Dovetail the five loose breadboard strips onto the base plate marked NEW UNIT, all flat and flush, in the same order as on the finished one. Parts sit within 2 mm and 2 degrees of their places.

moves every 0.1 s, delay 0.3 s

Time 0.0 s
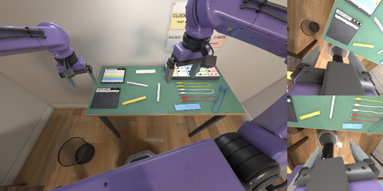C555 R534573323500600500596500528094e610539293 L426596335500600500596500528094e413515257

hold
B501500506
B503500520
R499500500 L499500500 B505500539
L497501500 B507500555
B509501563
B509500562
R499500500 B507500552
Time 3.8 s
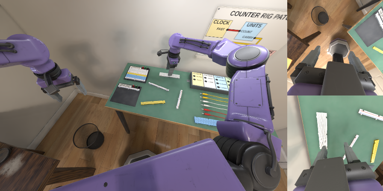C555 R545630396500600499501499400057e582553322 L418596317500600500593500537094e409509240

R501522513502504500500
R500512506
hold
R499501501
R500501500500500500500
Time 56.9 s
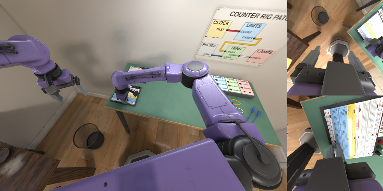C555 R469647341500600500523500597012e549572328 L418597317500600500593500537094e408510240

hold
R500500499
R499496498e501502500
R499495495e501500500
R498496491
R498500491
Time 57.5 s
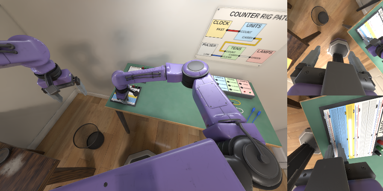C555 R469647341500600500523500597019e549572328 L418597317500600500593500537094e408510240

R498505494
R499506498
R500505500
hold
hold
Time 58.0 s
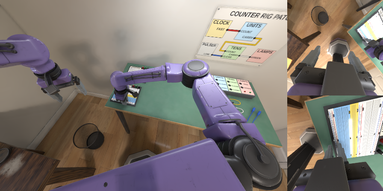C555 R468646338500600500523500597019e549571328 L418596317500600500593500537094e408510240

R501497500
R500489500
R500475499
R499462496500500500540e503480499
R498457491500500500540e503477498
R497459486500500500540e502480498
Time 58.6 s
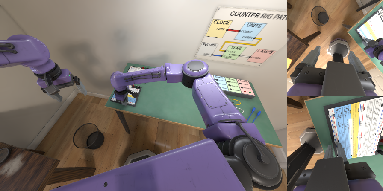C555 R468646338500600500523500597019e549571328 L418597317500600500593500537094e408510240

R496465485500500500535
R496473485
R496481488
R497488490500500500500
hold
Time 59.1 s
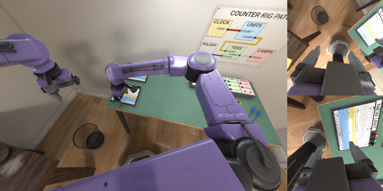C555 R467630335500600500523500597094e550562327 L418596317500600500593500537094e408510240

R500497498
hold
hold
hold
hold
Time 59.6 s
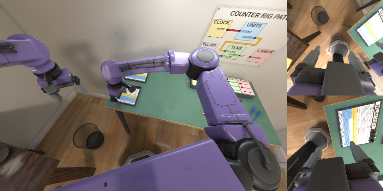C555 R466625331500600500523500597094e550558327 L418596317500600500593500537094e408510240

hold
hold
hold
hold
hold
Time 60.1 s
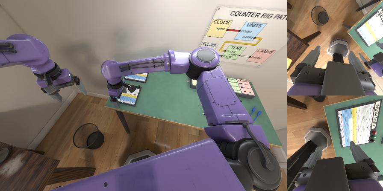C555 R467625331500600500523500597094e550558327 L418596317500600500593500537094e408510240

hold
hold
hold
hold
hold
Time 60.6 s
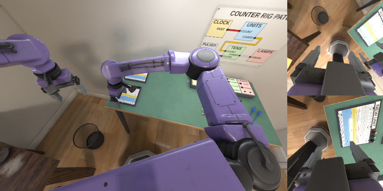C555 R467625331500600500523500597094e550558327 L418596317500600500593500537094e408510240

done
